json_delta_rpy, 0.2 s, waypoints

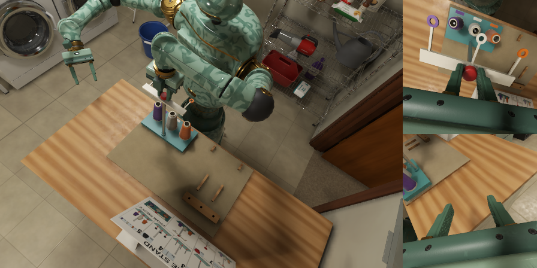R 537 -277 145, 29 77 -58, 94 -34 1, 63. L 410 88 324, 0 -1 -100, -28 96 -1, 25. Base. Camera 736 466 994, -42 -24 -88, -71 69 15

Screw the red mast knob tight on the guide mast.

{"right": {"position": {"x": 0.0, "y": 0.3, "z": 0.1}}, "left": {"position": {"x": -0.4, "y": 0.3, "z": 0.5}, "rotation": {"roll": -0.1, "pitch": -0.5, "yaw": -26.5}, "grip": 0.17}}
